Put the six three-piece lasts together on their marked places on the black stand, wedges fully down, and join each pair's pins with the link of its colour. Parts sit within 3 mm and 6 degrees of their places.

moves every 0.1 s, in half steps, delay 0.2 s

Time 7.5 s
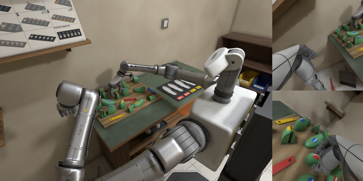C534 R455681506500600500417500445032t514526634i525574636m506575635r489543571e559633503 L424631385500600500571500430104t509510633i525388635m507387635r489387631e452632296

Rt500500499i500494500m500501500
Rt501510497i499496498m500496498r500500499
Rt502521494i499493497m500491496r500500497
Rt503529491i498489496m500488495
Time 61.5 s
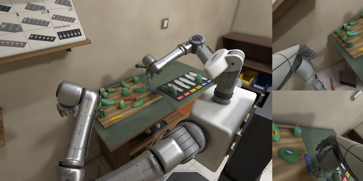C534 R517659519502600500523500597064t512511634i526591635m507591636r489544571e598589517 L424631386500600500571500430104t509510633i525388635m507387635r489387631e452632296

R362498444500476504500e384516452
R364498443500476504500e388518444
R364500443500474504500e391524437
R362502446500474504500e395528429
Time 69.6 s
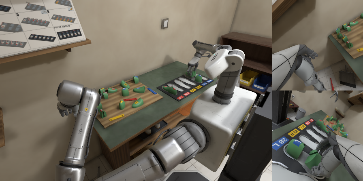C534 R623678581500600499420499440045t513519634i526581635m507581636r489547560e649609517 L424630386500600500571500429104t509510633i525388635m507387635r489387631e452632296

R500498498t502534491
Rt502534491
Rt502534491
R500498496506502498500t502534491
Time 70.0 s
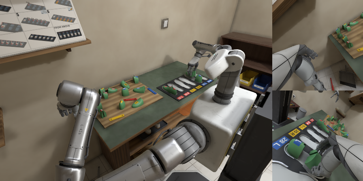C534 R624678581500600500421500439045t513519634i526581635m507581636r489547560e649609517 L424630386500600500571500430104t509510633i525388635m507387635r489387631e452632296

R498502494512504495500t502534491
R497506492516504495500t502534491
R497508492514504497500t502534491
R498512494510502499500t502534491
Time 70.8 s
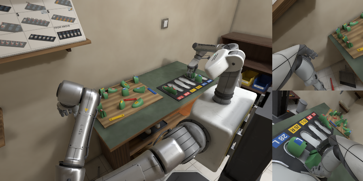C534 R623682581504599510419509442045t513519634i526581635m507581636r489547560e657605513 L424630386500600500571500430104t509510633i525388635m507387635r489387631e452632296

R500504498t502534491
Rt502534491
Rt502534491
Rt502534491
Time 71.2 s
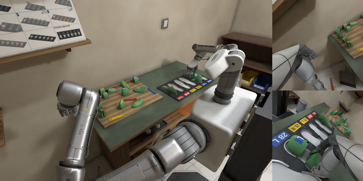C534 R623684581504599510419509442046t513519634i526581635m507581636r489547560e657606514 L424630386500600500571500430104t509510633i525388635m507387635r489387631e452632296

Rt502534491
Rt502534491
Rt502534491
R500500496t502534491
R498500494t501534491
Rt501534491i498483497
Rt501534491
Rt502534491
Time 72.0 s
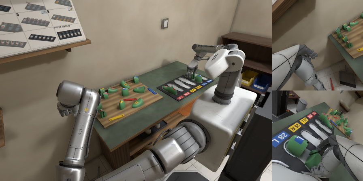C534 R623684581504599510419509442046t513519634i526580635m507581636r489547560e657606514 L424630386500600500571500430104t509510633i525388635m507387635r489387631e452632296

Rt501534491
Rt500521496i499490498m500490497
Rt500504500i500498500m500498500
R500502498t500499500i500501500m500501500
R500500498
R500492498i500501500m500501500
R502472498t500501500i500501500m500501500
R492448497500504500500t500497500i500504500m500504500
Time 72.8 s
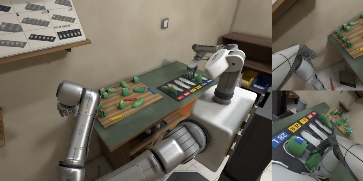C534 R623684580504599510419509442050t513516634i527582636m507582636r489547560e657606514 L424630386500600500571500430104t509510633i525388635m507387635r489387631e452632296

R465422492500512500500t499494500i499507500m500507500r500498504e505466492
R431416489498524500500t499496500r500499505e503462488
R397428485498540502500r500499506e501466492
R368450481496550502500r500499506
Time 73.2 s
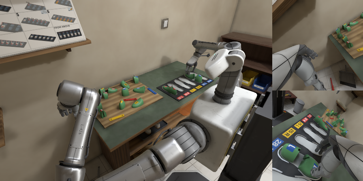C534 R618673580505599510416509447058t512513634i526587636m507587636r489546562e659602512 L424630386500600500571500430104t509510633i525388635m507387635r489387631e452632296

R356466480496554504500t500501500
R352478478498556504500r500498504
R352486478500558504500
R350492478500558506500e457484515
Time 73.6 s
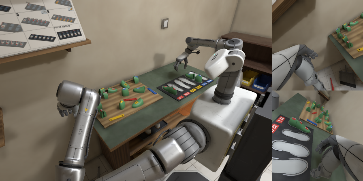C534 R591663577507600505402508480060t512512634i526589636m507589636r489544569e658596511 L424630386500600500571500430104t509510633i525388635m507387635r489387631e452632296

R350496478500556506500e441482518
R350498478500556506500e427482521
R350500478502558506500
R350500478502558506500
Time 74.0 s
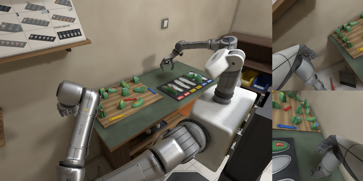C534 R560662573507600501402506521060t512513634i526589636m507589636r489543571e650593514 L424630386500600500571500430104t509510633i525388635m507387635r489387631e452632296

R352502476502556506500
R352502478502556506500
R352504480504556506500e358508510
R354508480504556506500e350510499
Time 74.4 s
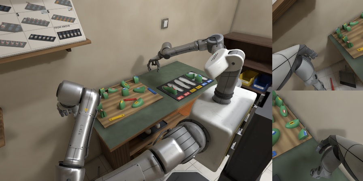C534 R529662568504600498419504558060t512513634i526589636m507589636r489543571e630590518 L424630386500600500571500430104t509510633i525388635m507387635r489387631e452632296

R366512481504552504500
R389514484504544504500
R425518489504530502500
R460518495504516502500
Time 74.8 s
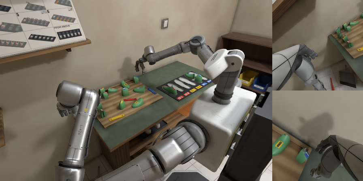C534 R500664565501600498446502584060t512513634i526589636m507589636r489543571e601591518 L424631386500600500571500430104t509510633i525388635m507387635r489387631e452632296

R488510499
R500502500
R504500500500502500500
hold
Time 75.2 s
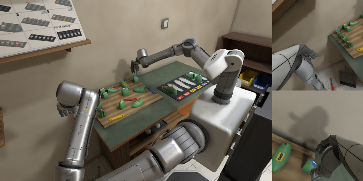C534 R492666564500600500456500590060t512513634i526589636m507589636r489543571e588595516 L424631386500600500571500430104t509510633i525388635m507387635r489387631e452632296

R502500500500500500500
R502498500
R502500500t500501500i500499500m500498500
R504518500t501504500i500496500m500495500
R504542500t500506500i500497500m500496499
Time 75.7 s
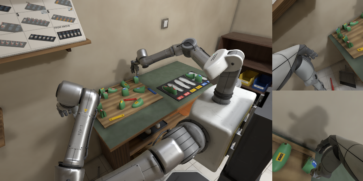C534 R492667564500600500456500590060t512513634i526589636m507589636r489543571e588595516 L424631385500600500571500430104t509510633i525388635m507387635r489387631e452632296

R504552502t500501500i500499500m500498500e488528503
R504550502t500501500i500498500m500499500e488524501
R502538500t500509499i500494499m500495499r500500499
R504530498t500500499i500499500m500499500r500500501
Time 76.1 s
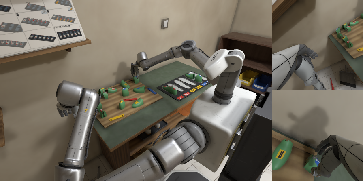C534 R492674564500600500456500590052t513517634i526586636m507585635r489543571e587599517 L424631386500600500571500430104t509510633i525388635m507387635r489387631e452632296

R502514498t500499500m500501500
Ri500502500r500500501
R504500500
hold
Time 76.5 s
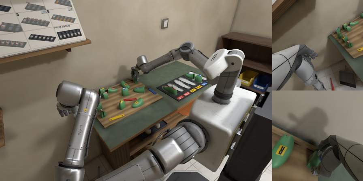C534 R492680564500600500456500590049t513518634i526584636m507583635r489543572e586602517 L424631386500600500571500430104t509510633i525388635m507387635r489387631e452632296

hold
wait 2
R504498502
hold
hold
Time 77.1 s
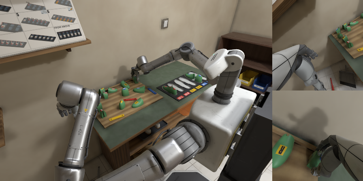C534 R492680564500600500456500590051t513517634i526584635m507584635r489543572e587602517 L424631386500600500571500430104t509510633i525388635m507387635r489387631e452632296

hold
Rt501504500i500498500m500497500
Rt501506500i500495500m500495500
Rm500495500
Rt501504500i500495500m500495500
Rt500499500i500496500m500495500
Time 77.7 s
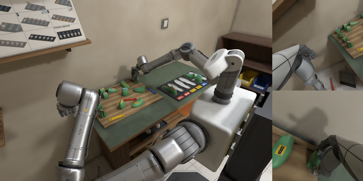C534 R492680564500600500456500590046t514520634i526582635m507582635r489543572e587602517 L424631386500600500571500430104t509510633i525388635m507387635r489387631e452632296

Rt500501500i500499500m500499500
Rt501512498i499496499m500496498r500501498
Rt502523495i499493498m499492497r500500497
R504492500500498500500t502527493i499489498m499489496r500500497
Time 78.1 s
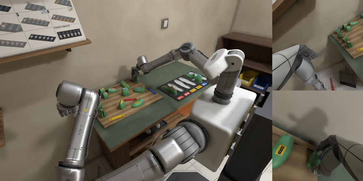C534 R492680564500600500456500590041t514520634i526578635m507578636r489543572e587602517 L424631386500600500571500430104t509510633i525388635m507387635r489387631e452632296

R504472500t502524493m499488496r500500497
R518448501500494500500t502525493i499487497m500487496r500500497
R552428500500482500500t502524494i499486497r500500497
R593426506500468500500t502524494r500500497e607450512
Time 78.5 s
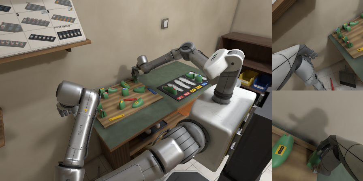C534 R492679564500600500455500589037t514525634i526579635m507578635r489543568e587601517 L424631386500600500571500430104t509510633i525388635m507387635r489387631e452632296

R627440509500456502500t502524493r500501497e639454510
R645458510498448500500t502525493r500501497e653470503
R653474509498444500500t502525493i498488497r500501497e652484493
R653484509498444500500t502525493
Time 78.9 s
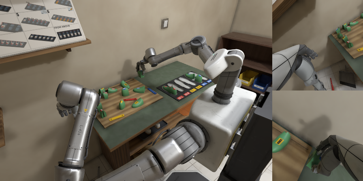C534 R508665565500600501438499579037t514524634i526578635m507577635r489544564e608591519 L424631385500600500571500429104t509510633i525388635m507387635r489387631e452632296

R655492509498444500500t502525493r500501498
R655494509498444498500t502525493
R655496509498442498500t502525493r500502499
R653498509498442498500t502525493
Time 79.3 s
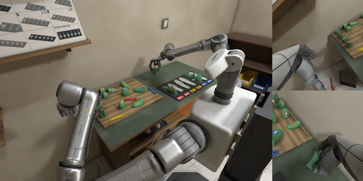C534 R539661567500600501412499548037t514524634i526578635m507577635r489545561e639589516 L424630386500600500571500430104t509510633i525388635m507387635r489387631e452632296

R653498509496442498500t502525493
R653498507496442498500t502525493
R653498507498442500500t502525493e533508486
R655498507498444500500t501525493e521506490
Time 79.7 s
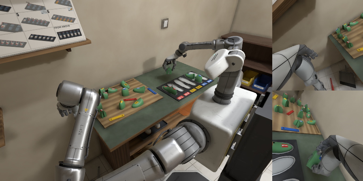C534 R571661569500600501400500510037t514524634i526578635m507577635r489547560e658593510 L424630386500600500571500430104t509510633i525388635m507387635r489387631e452632296

R653498509498444498500t501525493e506508500
R649500508498444498500t501525493
R637502506498448498500t501525493
R617504506498456496500t501525493
